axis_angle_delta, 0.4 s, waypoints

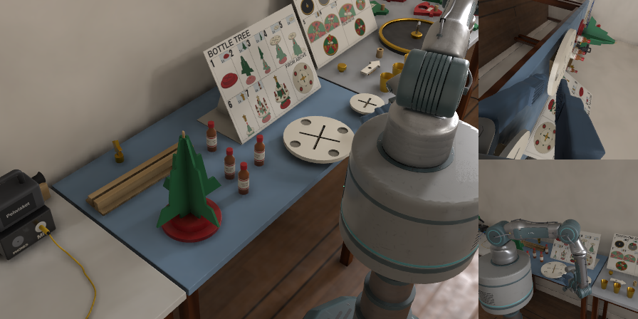R 264 -310 51, 64 73 -24, 15 19 97, 21. Base. Camera -200 1055 1074, 43 -63 -65, -83 -56 0

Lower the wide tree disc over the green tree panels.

position: 2.2 2.5 -1.3
base: 0.0 0.0 0.0
